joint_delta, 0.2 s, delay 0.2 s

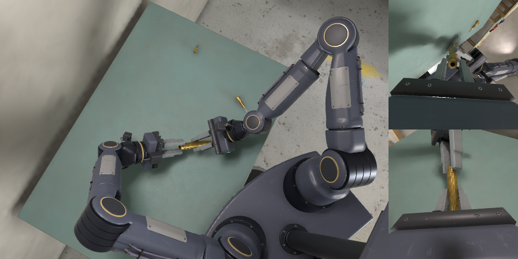R joints 26 65 41 131 4 -26 94, 380 53 68, 34 76 -56, 91 -41 0, 22. L joints 19 51 7 95 27 71 164, 404 104 93, -37 -81 -45, 37 -57 73, 28. Torso joints 573. Base. Camera 216 189 1212, 18 -14 -97, -61 -79 0

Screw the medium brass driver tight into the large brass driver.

R500499500501500500500478 L502501502499501500496492 B500500500
